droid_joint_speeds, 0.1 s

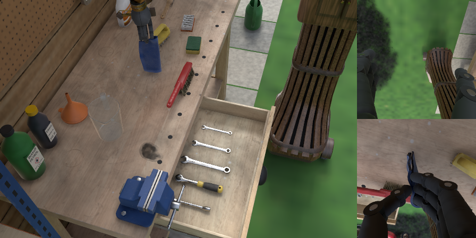R joints 24 76 66 70 -109 135, 416 -732 366, -4 6 -100, -93 -37 1, 1, tips 0 -17 145, 23 0 145, 0 2 147, -23 -1 145. L joints -10 141 120 -47 58 -68, 436 370 454, 0 0 -100, 0 -100 0, 126, tips 0 76 145, 23 -74 147, 0 -74 147, -23 -74 147. Torso joints 791. Camera 1517 -176 1350, -58 -23 -78, -32 95 -5

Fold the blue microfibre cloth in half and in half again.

[-0.15, 0.08, -0.21, 0.03, -0.04, -0.22, 1.00, 0.000, 0.000, 0.000, 0.000, 0.000, 0.000, 0.000, 0.000, 0.000, 0.000, 0.000, 0.000, 0.00, 0.00, 0.00, 0.00, 0.00, 0.00, 0.00, 0.000, 0.000, 0.000, 0.000, 0.000, 0.000, 0.000, 0.000, 0.000, 0.000, 0.000, 0.000, 0.000]
